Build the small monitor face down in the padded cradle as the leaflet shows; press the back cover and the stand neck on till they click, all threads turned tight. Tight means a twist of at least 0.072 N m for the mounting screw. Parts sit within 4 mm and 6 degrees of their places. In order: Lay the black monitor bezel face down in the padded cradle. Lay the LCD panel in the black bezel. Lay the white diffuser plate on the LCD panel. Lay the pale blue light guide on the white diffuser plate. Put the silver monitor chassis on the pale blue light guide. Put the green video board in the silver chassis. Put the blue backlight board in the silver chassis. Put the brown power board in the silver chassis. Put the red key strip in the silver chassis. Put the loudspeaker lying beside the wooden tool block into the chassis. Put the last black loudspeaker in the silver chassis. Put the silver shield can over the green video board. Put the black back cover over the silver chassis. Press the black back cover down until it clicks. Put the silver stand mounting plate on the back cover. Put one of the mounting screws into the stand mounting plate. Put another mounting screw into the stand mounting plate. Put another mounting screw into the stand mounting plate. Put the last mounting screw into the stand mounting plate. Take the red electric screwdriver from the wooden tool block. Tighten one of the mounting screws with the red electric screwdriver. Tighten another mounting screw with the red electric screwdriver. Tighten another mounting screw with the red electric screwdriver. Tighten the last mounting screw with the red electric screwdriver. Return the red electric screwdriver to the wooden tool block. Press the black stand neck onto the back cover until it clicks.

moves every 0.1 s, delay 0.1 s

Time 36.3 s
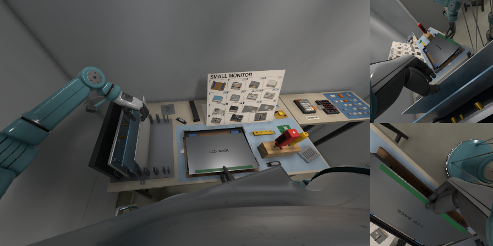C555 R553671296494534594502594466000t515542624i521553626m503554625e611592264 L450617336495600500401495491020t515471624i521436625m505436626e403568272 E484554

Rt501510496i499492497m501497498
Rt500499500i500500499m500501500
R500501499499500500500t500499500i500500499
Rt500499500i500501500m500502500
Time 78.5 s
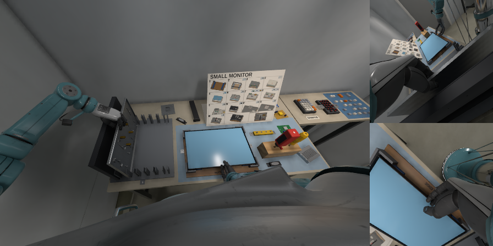C555 R553667301492543590504590457012t515533624i521561626m504560625e614591259 L425628332499600500400499491000t516461624i521449625m504449625e397572264 E484554

R500499499 L500498500i498524487
R501494494 L500493500t505466482
R501487488500499501500t500497500i500503499m500504500 L500485500e494492499
R495479483504497503500t500491500i500509499m500509500 L500471501e491487499
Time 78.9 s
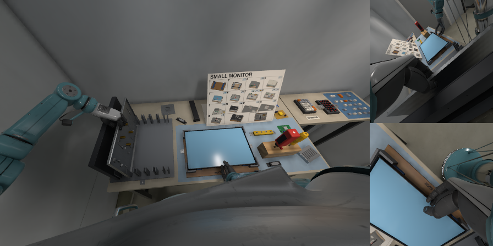C555 R553666300492543590504590457012t515533624i521561626m504560625e614590259 L425628332499600500400499491000t515461623i521450625m503450624e397572264 E484554

R488474483510494506500t500489501i500510500m500511501 L501460500e490484500
R478473489518489512500t500492500m500508500 L501451501e491482501
R469474496525484516500t500496500m500504500 L504448502500501498500e495481505
R464475498528482518500 L515449509499505493500e508480518
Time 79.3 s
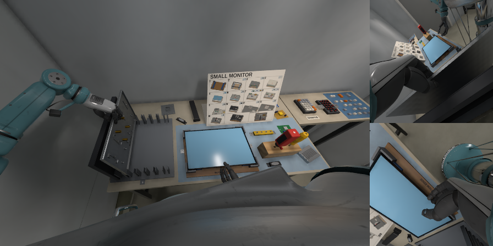C555 R548656294480529594499595470031t515524625i521570625m504570625e618587255 L425613332499600500400499491000t515461624i521450625m503450624e393566264 E484554

R462475499528481518500 L527451516497510487500
R462476500528480518500e492509499 L536454516496514483500
R461476501529480519500e488513506 L539457508496516481500
R460476502529480519500e483517512 L540462492496516480500
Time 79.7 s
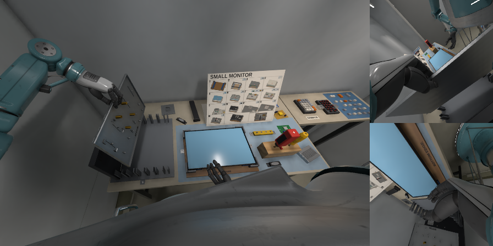C555 R531643294454483587477597506033t515523624i521571626m504571625e616589251 L435592337515599496401515503000t515461624i521450625m503450624e401558274 E484554

R459475502529481518500e478519518 L539466476496516480500
R459475503529481518500 L539470464495517480500
R460474504528481518500 L538473459495517480500
R464475505523484515500 L535476461495515481500
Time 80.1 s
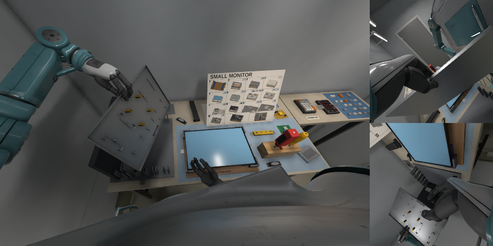C555 R514631293445438557447578533033t515522624i521571626m504571625e607597258 L453578329540590484413543524000t515461624i521451625m503450624e407559278 E484554

R470476505518488511500 L530480467496512483500e503519494
R480481504510493506500 L521485476497509488500
R489487503 L513491485498506492500
R496493501 L507495493
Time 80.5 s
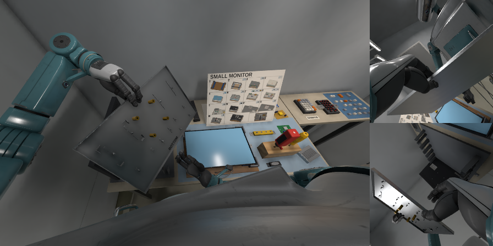C555 R502621294450418528428557540033t515522624i521571626m504571625e597602267 L466569315554579471430562536000t515461624i521451625m503450624e408566276 E484554

hold
hold
L499500500499500499500
R500500501
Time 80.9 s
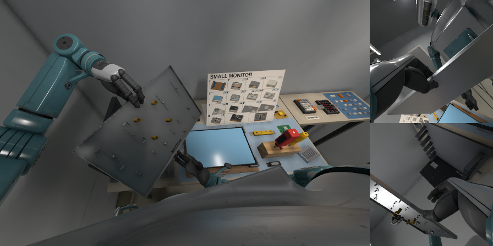C555 R501619294450418528428557539033t515522624i521571626m504571625e598601267 L468568313556577469433564538000t515461624i521451625m503450624e409567276 E484554

R499497501500501499500 L500499500499500499500
R498492501500501498500 L500499500t505465481i498522488m502510495
R497486502500501496500
R496481503500502495500
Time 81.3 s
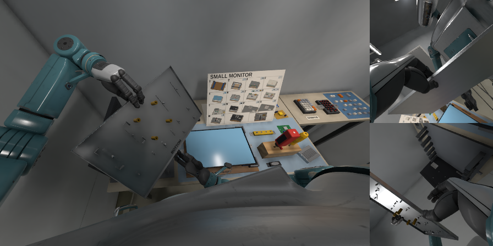C555 R500617295449419528429558540033t515522624i521571626m504571625e598601267 L468568313556576469433564537000t515461624i521451625m504450624e409567276 E484554

R494481504
R491484506499501499500
R489486506 Lm498512493
R489487506500500500500
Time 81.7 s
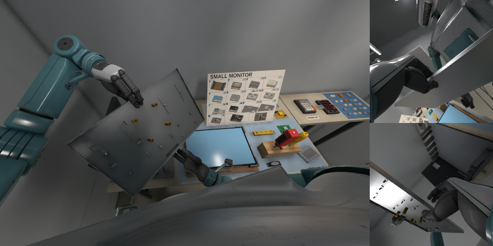C555 R497610297446421530433562541033t515522624i521571626m504571625e601599266 L468568313556576469433564537000t515461624i521451624m507449625e409567276 E484554

R492490505
R495493503
R497497502
hold
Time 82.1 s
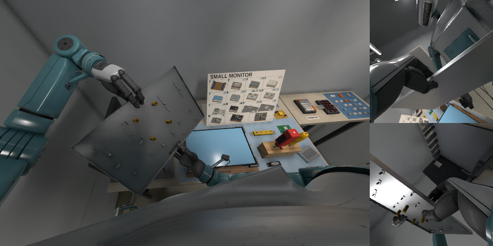C555 R494606299446421530433562541033t515522624i521571626m504571625e600600267 L468568313556576469433564537000t514461624i521451625m504449625e409567276 E484554

R500500500
Rt500503500i500497500m500498500
Rt500505500i500494500m500495500
hold
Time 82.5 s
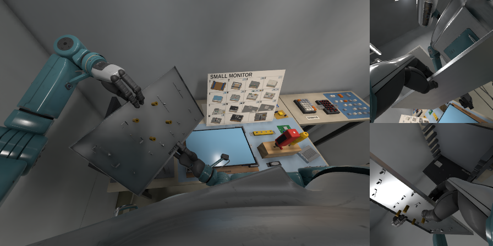C555 R493606299446421530433562541033t515523624i521570626m504571625e600600267 L468568313556577469433564537000t514461624i521451625m504449625e409567276 E484554

Rt500504500i500494500m500495500
Rt500504500i500494500m500495500
Ri500494500m500495500
Rt500504500i500494500m500495500
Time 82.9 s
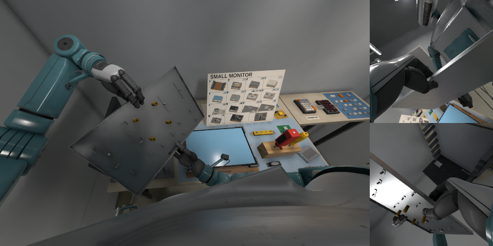C555 R494606299446421530433562541020t515528624i521563626m504565625e600600267 L468568313556577469433564537000t514461624i521451625m504449625e409567276 E484554

Rt500504500i500494500m500495500
Rt500504500i500494500m500495500 Lt507465481i498521489
Rt500504500i500493499m500495500
Rt500504500m500495500
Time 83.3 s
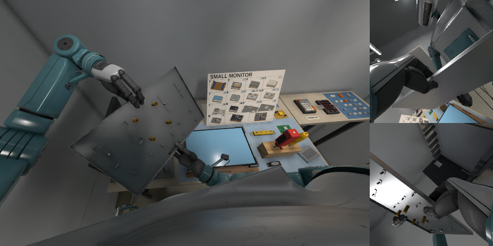C555 R494606299446421530433562541009t515533624i521556626m504559625e600600267 L468568313556577469433564537000t514461624i521451625m504449625e409567276 E484554

Rt500504500m500495500
Rt500504500i500498500m500495500
Rt500505499i500496499m500498499
Rt502519492i499487494m500495496
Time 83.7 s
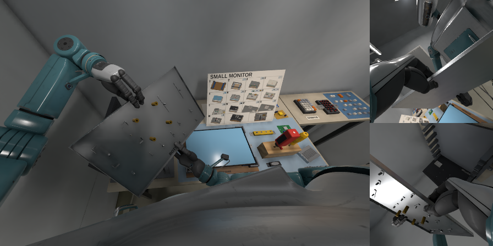C555 R494606299446422530433562541001t516536625i521552625m504554626e600600267 L468568313556576469433564537000t514461624i521451625m504449625e409567276 E484554

Rt504531484i498479488m500490493
Rt504534481i497476486m501488493
Rt504531483
hold
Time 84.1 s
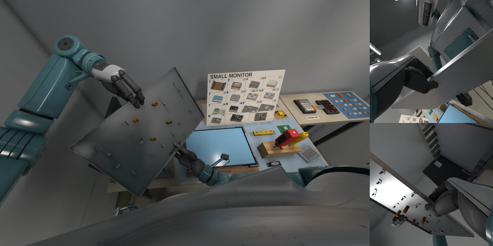C555 R493606299445422530433562541000t515541623i521551625m504553624e600600267 L468568313556577469433564537000t515461624i521451625m504449625e409567276 E484554

Rt504530484
Ri497475486 Lt508464480i498520489m501513492
L499499500t506472487i498516492m501510494
Lt502490497i499506498m500503498
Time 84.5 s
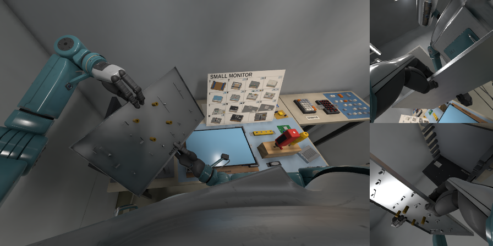C555 R493606299445422530433563540000t516541623i521551625m507553624e600600267 L468568313556577469433564537000t515461624i521451625m504449625e409567276 E484554

Lt500501500i500499500m500499500
Lt500501500m499499500
Lt500501499i500499499m500498500
Lt500501500i500498500m500498500
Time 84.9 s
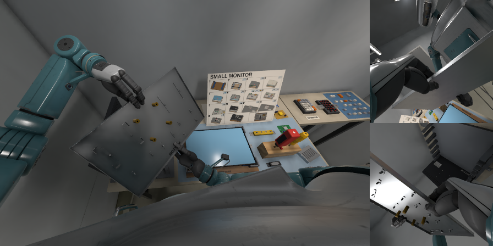C555 R493606299445422530434563540000t516541623i521551625m507553624e600600267 L468568312557576469433565537001t514464624i521449625m504448626e409567276 E484554

Lt500505500i500493500m500493500
Lt500510500i500484500m500488500
Lt501514500i500478499m500486499
Lt501510500i500485500m500487500
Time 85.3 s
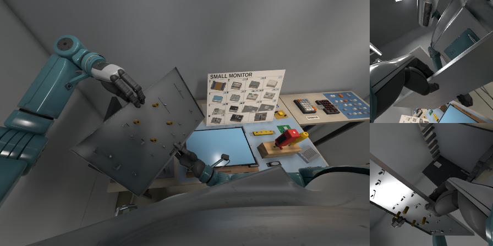C555 R494606299445422530434563541000t516541623i521551625m507553624e600600267 L468568313557576469434565537012t514468624i521442625m504441625e409567276 E484554

Rt506530484m498488494 Lt500505500i500494500
Lt500501500i500500501
L500500500m500499500
L498496501
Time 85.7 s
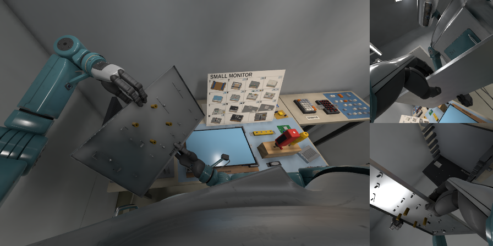C555 R494606299445422530433562541000t515541623i521551625m505553624e600600267 L468568313557576468434565537034t515478624i521428625m504429625e409567276 E484554

R501499500500501500500 L495491504
R508505499497505500500 L490484507
R518514497493510499500 L489478506
R533525495487518498500 L496476487
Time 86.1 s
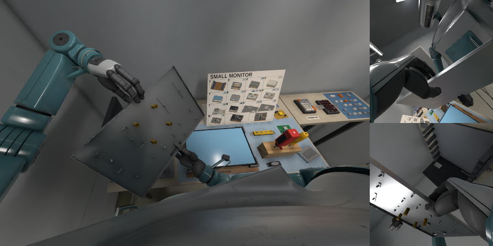C555 R495607299446423533435564541000t515541623i521551625m504553624e600600265 L466564314557576468433565537034t515478624i521428625m504429625e409565277 E484554

R545534494481525496500 L504477468
R551539492478528493500 L507480466e481505486
R552540492477528490500e510493462 L505480479e489497493
R552540494475527488500e510491469 L498481508
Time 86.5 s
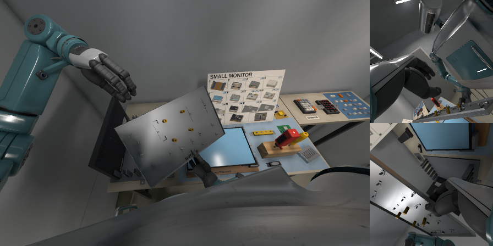C555 R512621298456439566454578542000t515541623i521551625m504553624e605599250 L466555306557576469433564537034t515478624i521428625m504429625e404565274 E484554

R553540496474525485500 L491483531
R553539496472522483500 L491487534
R551538496471519483500 L494492524
R547537496472516484500 L497496512
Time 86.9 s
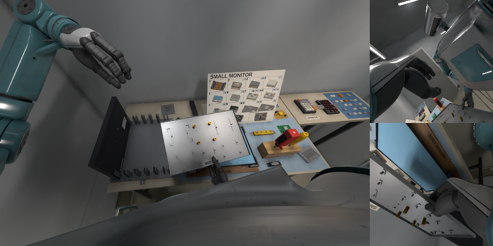C555 R535639297476478595485597519000t516541623i521551625m504553624e610594239 L463547313557576468434565537034t515478624i521428625m504429625e407557279 E484554

R541534498476513485500
R525526500485508491500
R510517501494504496500
R501508501
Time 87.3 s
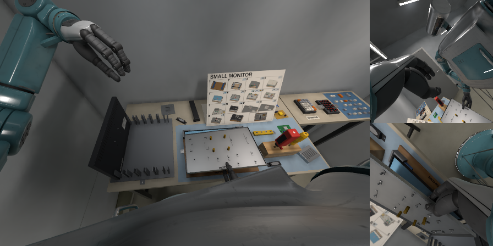C555 R552655296493515599506599485000t516541623i521551625m504553625e612592239 L463546316557576468434565537034t515478624i521428625m504429625e410554281 E484554

Rt506529485i497474485
hold
hold
hold
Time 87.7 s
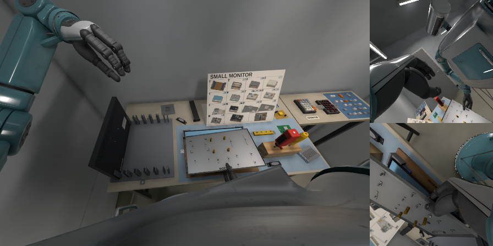C555 R553658296495517598507598484000t516541623i521551625m504553624e611593239 L463546316557576468433565537034t515478624i521428625m504429625e410554281 E484554

hold
hold
R500498501 L500501500
hold
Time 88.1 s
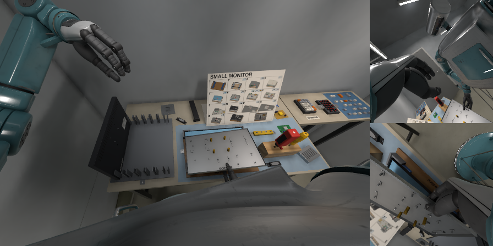C555 R553657296495517598506598484000t516541623i521551625m504553625e611593239 L463547316557576468433565537034t515478624i521428625m504429625e410554281 E484554

hold
hold
R502502500501500503500
R504506501500500505500
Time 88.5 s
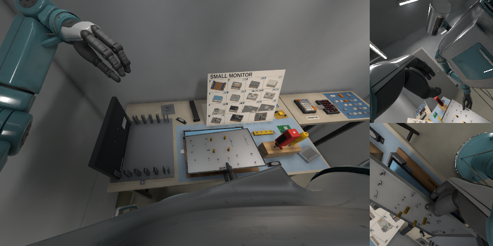C555 R553657296495517598506598484000t516541623i521551625m504553625e612593239 L463547316557576468433565537034t515478624i521428625m504429625e410554281 E484554

R505511502500500505500
R505513502501500505500
R503512501
R502510500501499502500
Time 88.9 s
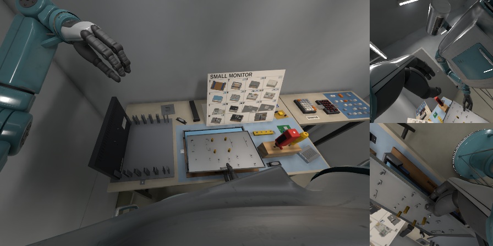C555 R554661297494517598500598483000t516541623i521551625m504553625e613592240 L463547316557576468433565537034t515478624i521428625m504429625e410554281 E484554

R500505500501497501500
R501501500501495501500
R501500500501495501500
R501500500501496501500
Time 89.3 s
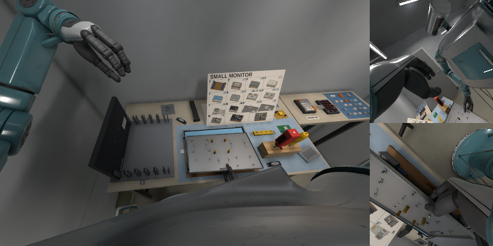C555 R555664297490517598498598482000t516541623i521551625m504553624e614591241 L463547316557576468433565537034t515478624i521428625m504429625e410554281 E484554

R500502500501498502500
R500504500500499504500
R500505500500500504500i497473484
R500504500501500504500
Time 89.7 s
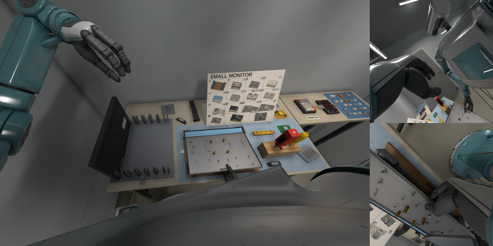C555 R555666297485518597496598481000t516541623i521551625m504553624e615590242 L463547316557576468433565537034t515478624i521428625m504429625e410554281 E484554

R499503500
hold
hold
hold
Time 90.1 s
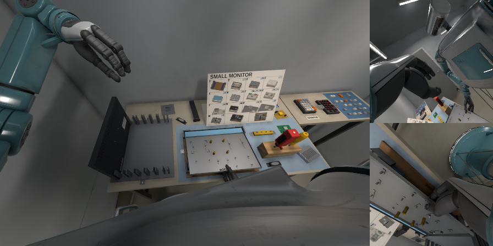C555 R555667297485517597493598482000t516541623i521551625m504553625e615590242 L463547316557576468433565537034t515478624i521428625m504429625e410554281 E484554

R500501500497501500500
R500503499493502499500
R500506499488502498500
R499508499484502497500
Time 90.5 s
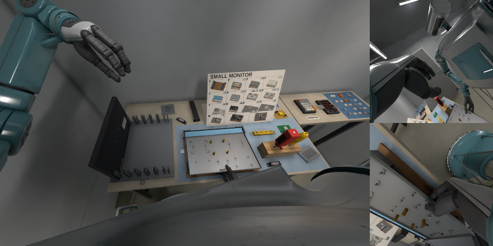C555 R555668297487524596493596475000t515540623i521550625m504552624e615590243 L463547316557576468433565537034t515478624i521428625m504429625e410554281 E484554

R499507500485502497500
R499505500489501498500t505522490i498480489m500492495
R500503499t502508498i499493497m500497499
R500501499498501500500t500499500i500501500m500501500
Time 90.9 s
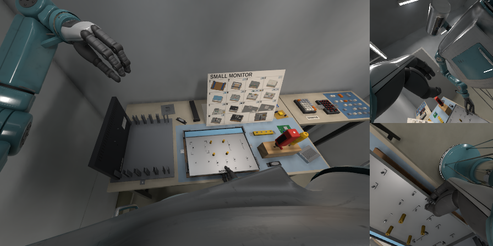C555 R555672297490542590496591458000t515540623i521551625m504553625e615591249 L463547316557576468433565537034t515478624i521428625m504429625e410554281 E484554

Rt500498500
Rt500498500i500501499m500501499
Rt500498500i500501499m500502499
Rt500494500i500506499m500506499
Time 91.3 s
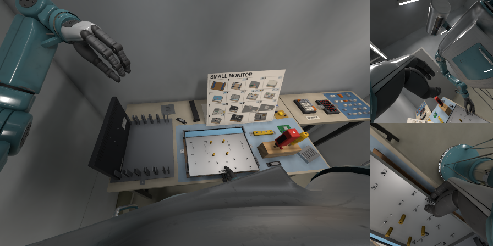C555 R555672296491543590495590457001t515538623i521554625m504555625e615591249 L463547316557576468433565537034t515478624i521428625m504429625e410554281 E484554

Rt500490501i500512500m500510500
Rt500492501m500508501
Rt500496501i500506501m500504501
hold
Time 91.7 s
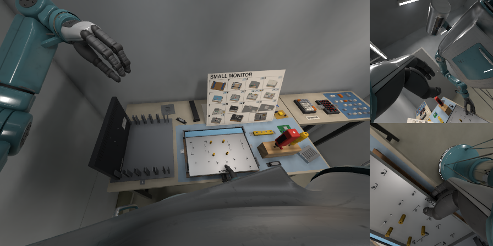C555 R555672296491543590495590457019t515530624i521564625m504564625e615591249 L463547316557576468433565537034t515478624i521428625m504429625e410554281 E484554

R501499497500499499500
R501498493500499498500
R502496488500499497500
R502494485501499496500
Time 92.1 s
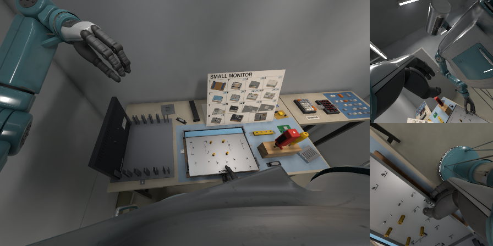C555 R555671294491543590498590457020t515529624i521565625m504564625e615590249 L463547316557576468433565537034t515478624i521428625m504429625e410554281 E484554

R502494485501498496500
R500494487500498496500
R497492493
R494492498
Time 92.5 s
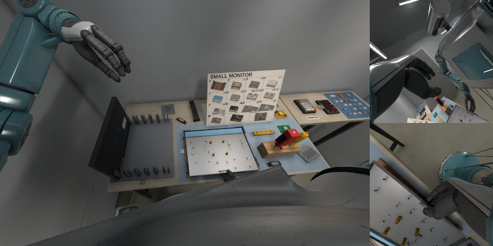C555 R556669289491543590504590457020t515529624i521565625m504564625e616590246 L463547316557576468433565537034t515478624i521428625m504429625e410554281 E484554

R495495505
R497498510
R498499513
R498499514
